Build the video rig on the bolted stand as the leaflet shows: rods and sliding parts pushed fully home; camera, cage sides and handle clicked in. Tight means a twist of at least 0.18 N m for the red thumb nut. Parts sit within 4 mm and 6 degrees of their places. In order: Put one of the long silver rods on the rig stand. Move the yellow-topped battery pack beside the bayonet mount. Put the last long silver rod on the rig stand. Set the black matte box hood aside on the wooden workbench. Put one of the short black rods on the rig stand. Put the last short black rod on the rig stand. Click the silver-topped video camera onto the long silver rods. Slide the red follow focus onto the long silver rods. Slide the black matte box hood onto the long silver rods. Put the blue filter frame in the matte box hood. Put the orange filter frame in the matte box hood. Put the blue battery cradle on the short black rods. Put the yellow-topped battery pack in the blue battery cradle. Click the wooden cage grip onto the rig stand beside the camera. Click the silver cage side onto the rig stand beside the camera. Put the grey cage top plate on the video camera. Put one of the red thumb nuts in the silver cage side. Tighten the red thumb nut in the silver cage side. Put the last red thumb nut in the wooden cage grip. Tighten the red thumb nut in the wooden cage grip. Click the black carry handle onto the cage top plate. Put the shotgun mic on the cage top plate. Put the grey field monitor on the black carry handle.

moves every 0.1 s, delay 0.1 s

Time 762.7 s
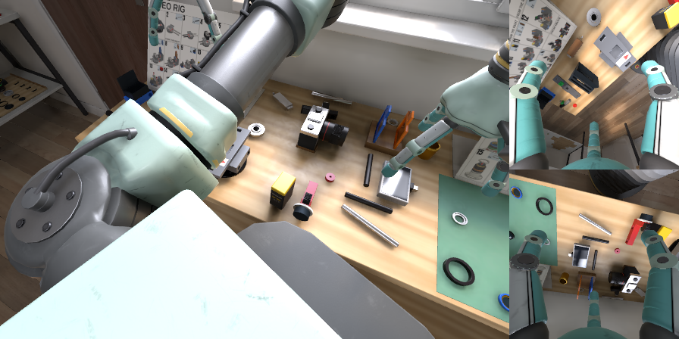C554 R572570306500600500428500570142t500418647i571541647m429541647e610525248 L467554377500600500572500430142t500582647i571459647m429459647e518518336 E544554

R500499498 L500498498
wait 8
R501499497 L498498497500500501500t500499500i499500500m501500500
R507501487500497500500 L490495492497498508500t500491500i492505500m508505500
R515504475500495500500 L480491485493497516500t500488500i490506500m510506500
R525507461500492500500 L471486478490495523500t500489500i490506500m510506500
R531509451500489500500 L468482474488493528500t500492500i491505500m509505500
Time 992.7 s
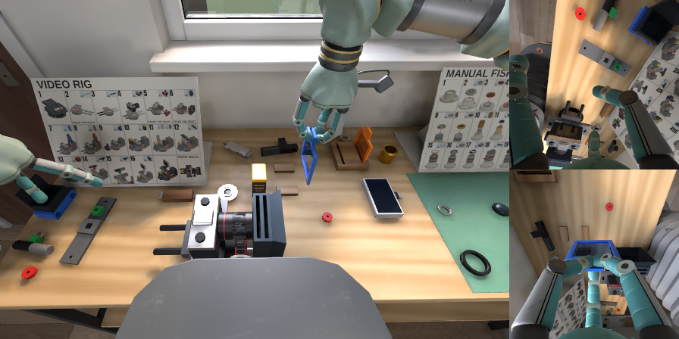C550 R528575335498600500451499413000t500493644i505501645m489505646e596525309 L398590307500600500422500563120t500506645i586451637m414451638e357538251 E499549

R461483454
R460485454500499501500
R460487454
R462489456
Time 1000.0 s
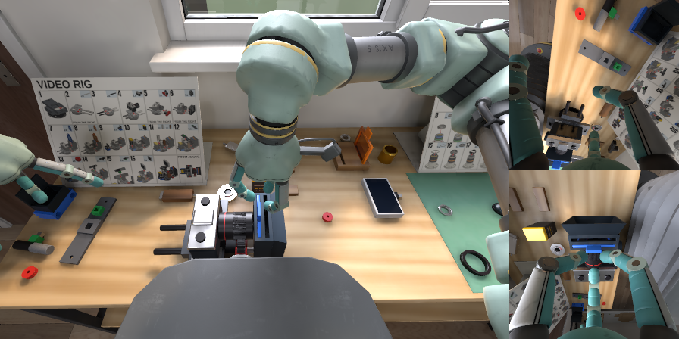C550 R503584306495600500450498413022t500481646i516509647m483510646e575532319 L398590307500600500422500563120t500506645i586451637m414451638e357538251 E499549

R541504534500514499500t500504500i495497499m504498500
R545504538500516499500t500504500i495497500m504498500
R546504540500517499500t500504500m504497500
R547504540499517499500t500504500i496498500m504497500
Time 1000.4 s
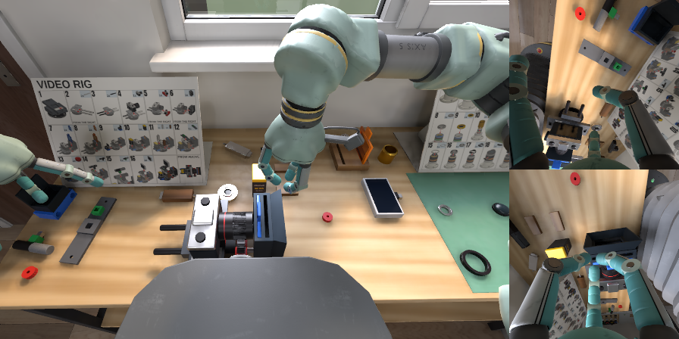C550 R516585317496600500437498422010t500486646i510506647m488507647e588533315 L398590307500600500422500563120t500506645i586451637m414451638e357538251 E499549

R547504540499517499500t500504500i495497500m504497500
R547504540500517499500t500504500m504498500
R547505540500517499500t500504500m505498500
R547505540500516499500t500505500m505498500
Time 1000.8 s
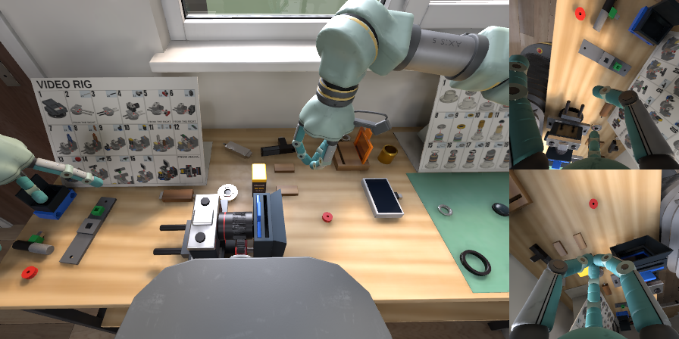C550 R532587332497600500422497437001t500491647i506503648m492504647e600535309 L398590307500600500422500563120t500506645i586451637m414451638e357538251 E499549

R547505540500516499500t500502499i495497497m504498498
R547504540501517499500t500505498i493496496m506496496
R547504540501517499500m507496496
R547504540500517499500i493496496
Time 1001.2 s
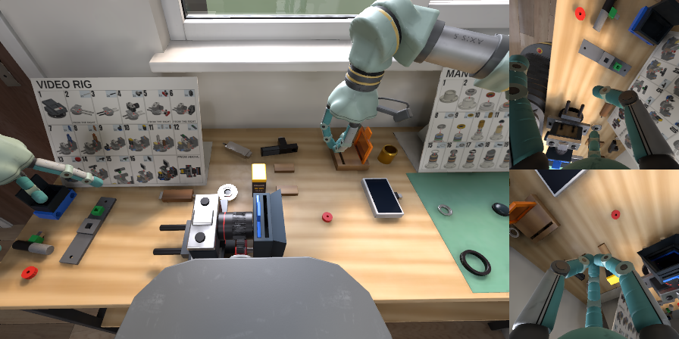C550 R548589346498600500411498454000t500492647i506503648m493504647e606536305 L398590307500600500422500563120t500506645i586451637m414451638e356538251 E499549

R547504540500517499500
R547505540500517499500
R547505539501517499500
R546505539501516498500
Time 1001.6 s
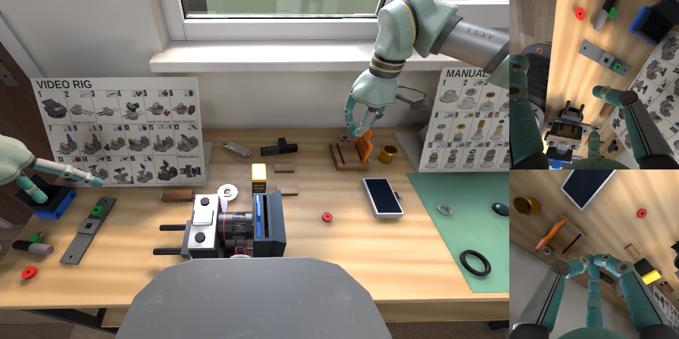C550 R564591361498600500404498474000t500492647i506503648m493504648e607536304 L398590307500600500422500563120t500506645i586451637m414451638e356538251 E499549

R545504538501516498500
R539503533500514499500
R531502526500511499500i493497496m506497496
R519501516501507499500
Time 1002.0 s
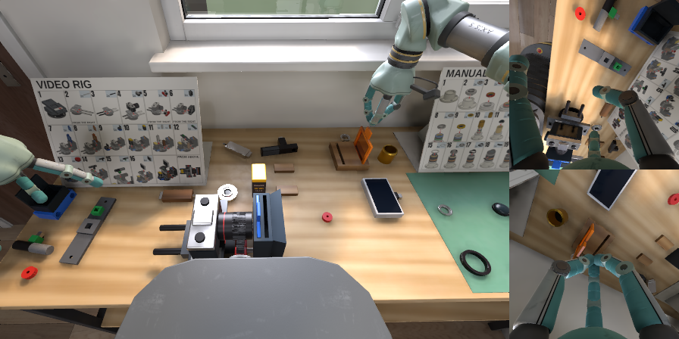C550 R580593375500600500400500493000t500492647i506503648m493504648e602537308 L398590307500600500422500563120t500506645i586451637m414451638e356538251 E499549

hold
hold
Rt500504498m506496497
Ri494496497
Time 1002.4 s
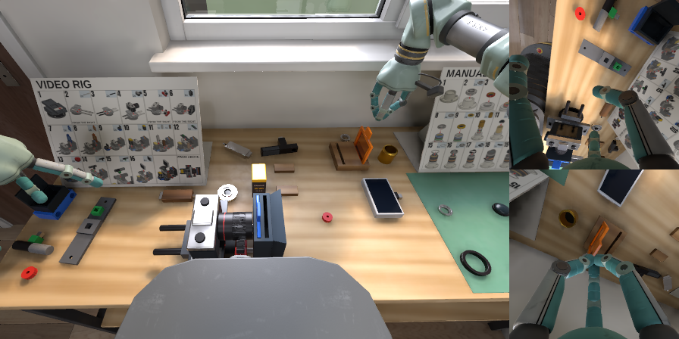C550 R585594379501600500400501499000t500493647i506504648m493504647e599537309 L398590307500600500422500563120t500506645i586451637m414451638e356538250 E499549

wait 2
Ri494497496
Rt500503497
R500498498
Rm505497497
Rt500504498m505497497
R500499498
hold
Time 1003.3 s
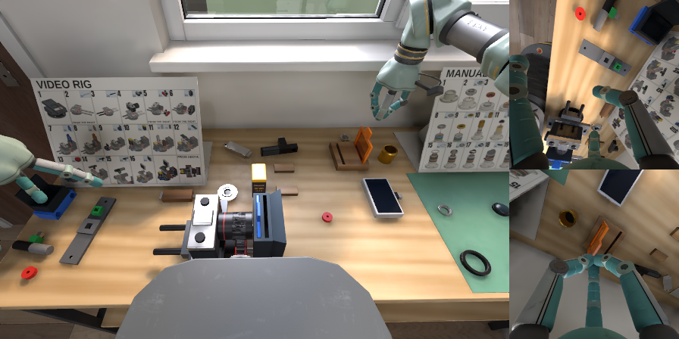C550 R585593379501600500400501499000t500492646i506503647m493503647e600537309 L398590307500600500422500563120t500506645i586451637m414451638e356538251 E499549

Ri495497497
Rt500497500i508505500m492505500
hold
Rt500498500i508505500
Ri508504499m493504499
Ri507504499m493504499
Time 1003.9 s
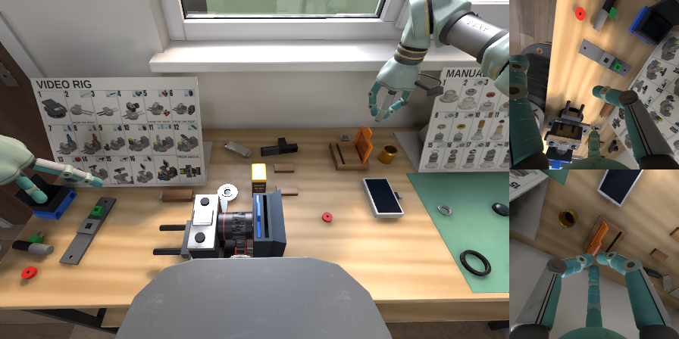C550 R585593379501600500400501499011t500489646i512507647m487507647e600537309 L398590307500600500422500563120t500506645i586451637m414451638e356538251 E499549

Rt500501500i508504499m493505499
Ri510506500m491506500
Ri509505501m491505501
hold
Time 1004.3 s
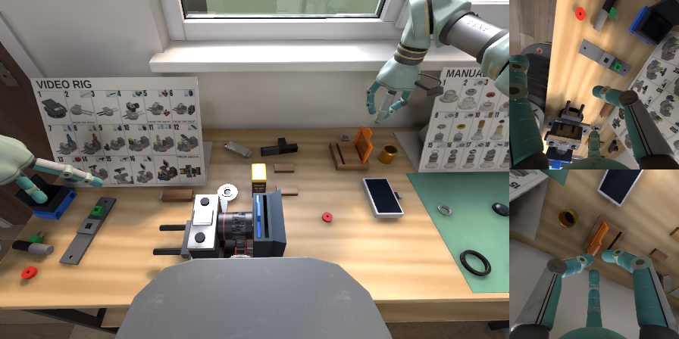C550 R585593379501600500400501499023t500490646i521512646m479512646e600537309 L398590307500600500422500563120t500506645i586451637m414451638e356538251 E499549

hold
hold
R500510499i501501500
R500521500500500501500
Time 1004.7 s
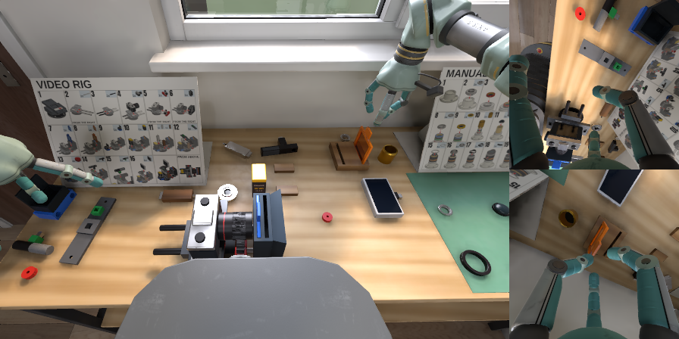C550 R585593379501600501400501499032t500490646i527515647m473515647e600537309 L398590307500600500422500563120t500506645i586451637m414451638e356538251 E499549

R500529500
R501530500
R501527499
R501523499
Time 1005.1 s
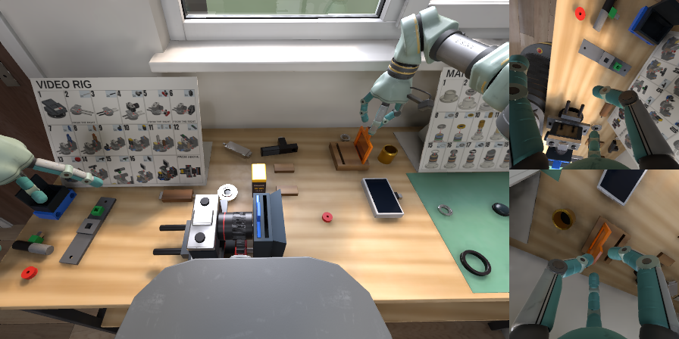C550 R584603379500600500400500499033t500490646i528516647m472515647e600542310 L398590307500600500422500563120t500506645i586451637m414451638e356538250 E499549

R500514498
R500506499
hold
hold
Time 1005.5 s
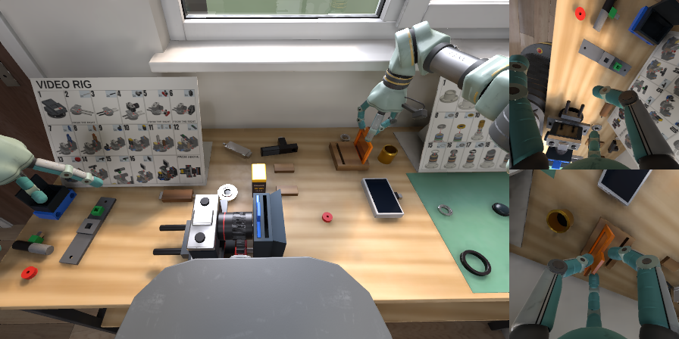C550 R585608379500600500400500499033t500490646i528516647m472515647e600546310 L398590307500600500422500563120t500506645i586451637m414451638e356538250 E499549

hold
Rt500511495i491495500m509495500
hold
Ri492495500
Rt500504498i494496500m506497500
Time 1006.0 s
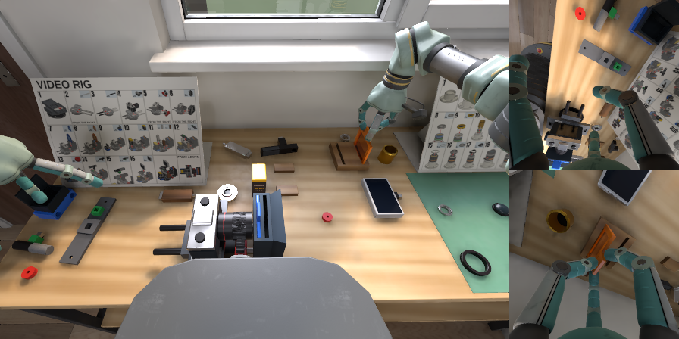C550 R585609380500600500400500499019t500498643i522513647m478512647e600546310 L398590307500600500422500563120t500506645i586451637m414451638e356538250 E499549

Rt500504497i490494498m509496498
Rt500505497i488493496m512494496
Ri486492494m515493494
Rt500506497i484492493m516493493
Rt500507497i484493493m517494493
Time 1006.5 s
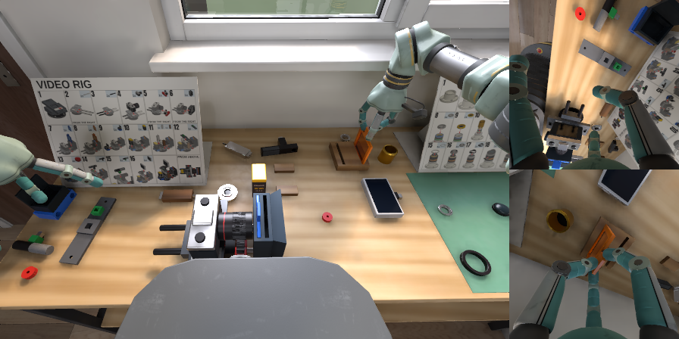C550 R584608380500600500400500499017t500498643i522511648m479511648e600546310 L398590307500600500422500563120t500506645i586451637m414451638e356538251 E499549

Rt500508497i483494493m517495493
hold
hold
hold
R501488498
